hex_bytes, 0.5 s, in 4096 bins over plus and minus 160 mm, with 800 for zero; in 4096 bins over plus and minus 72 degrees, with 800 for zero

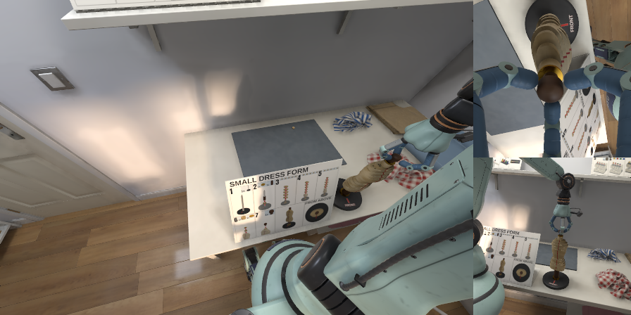R 503 419 282, 1 100 0, -58 1 -81, 29, tips 0 -24 132, 19 10 132, -19 11 132. Base. Camera 725, 0 82 57, 100 0 0

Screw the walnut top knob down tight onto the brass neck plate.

8097F98027FA7FF431C728008008007FE80A80E800800800800800800
